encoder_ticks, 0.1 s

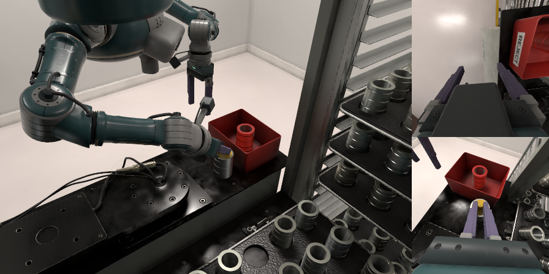R joints 30 77 -51 105 -62 42 -64, 345 -210 175, 33 67 -67, 90 -44 0, 12. L joints 55 18 -73 117 62 -102 134, 241 12 153, 0 -11 -99, 70 -71 7, 80. Torso joints 628. Camera 405 -831 701, -13 78 -62, 99 17 0
2384,2929,1473,3238,1341,2524,1317,12,2672,2254,1220,3383,2749,885,3574,80,628

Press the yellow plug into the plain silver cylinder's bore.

2381,2927,1472,3234,1342,2521,1311,52,2671,2254,1220,3383,2748,886,3573,80,629
